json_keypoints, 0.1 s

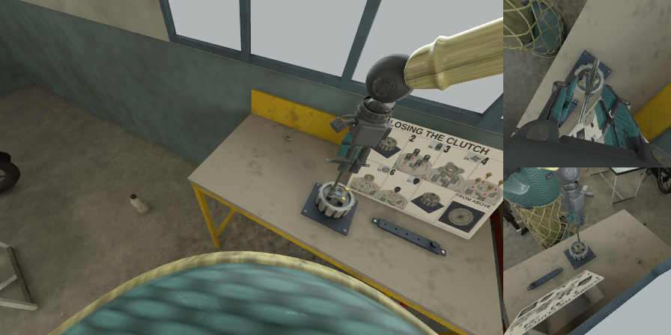R 553 -191 288, 0 0 -100, 100 -6 0, 44. Base. Camera 126 11 728, 63 10 -77, 15 -99 0
{"arm": {"points": [552.8, -191.2, 407.6, 521.2, -189.3, 287.6, 584.7, -193.0, 287.6]}, "base": [0.0, 0.0, 0.000]}

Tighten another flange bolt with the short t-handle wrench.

{"arm": {"points": [551.5, -189.8, 419.4, 505.2, -202.9, 299.3, 598.6, -178.5, 299.4]}}
